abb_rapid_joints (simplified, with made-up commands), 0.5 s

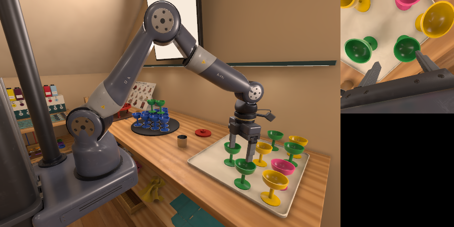R joints 39 46 74 0 60 -9, 461 -327 133, 0 0 -100, -50 -87 0, 88. Torso joints 581. Base. Camera -67 -523 445, 64 70 -30, 73 -68 -2
MoveAbsJ [39.3,45.9,74.0,0.2,60.1,-9.3], v10, fine, tool0;
g_MoveTo 87.5;
Set_torso [580.9];
Set_base [0.0,0.0,0.0];

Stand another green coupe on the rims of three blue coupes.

MoveAbsJ [42.2,48.3,70.6,-0.1,61.2,-11.9], v80, fine, tool0;
Set_base [0.2,-0.2,0.0];
